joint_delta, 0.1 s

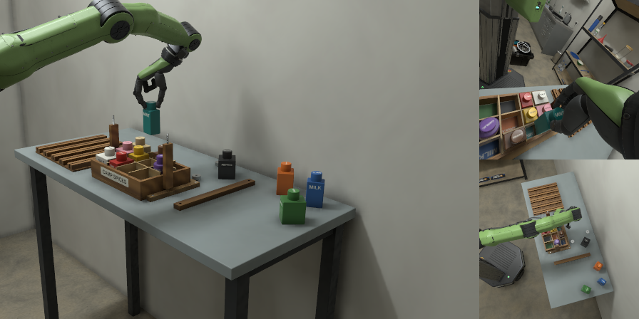R joints -49 131 49 94 54, 475 -482 227, 2 0 -100, 0 100 0, 23, tips 15 27 124, 25 64 125, 6 65 125, -10 43 55. Torso joints 672. Base. Camera -1011 -755 557, 95 0 -32, 1 -100 4

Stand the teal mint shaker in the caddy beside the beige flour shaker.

R485496514484476485t501512497i499495499m500493497r500500500 B500500500
